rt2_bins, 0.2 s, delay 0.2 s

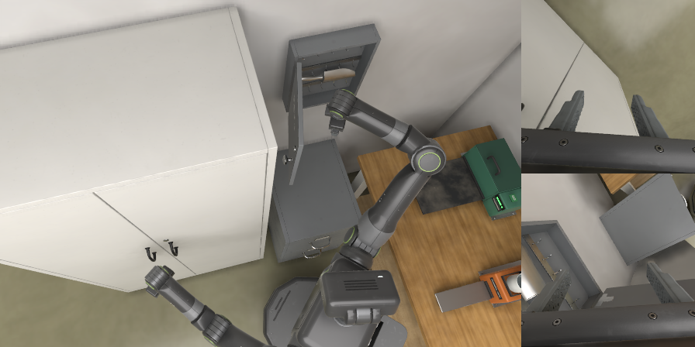R 359 -545 776, 2 -33 -94, -28 90 -32, 96. L 653 224 337, 9 8 -99, 3 100 9, 60. Camera 267 154 1938, 17 -31 -93, -86 -51 1

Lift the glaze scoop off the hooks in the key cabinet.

0 150 91 128 101 130 151 125 132 126 132 135 120 125 117
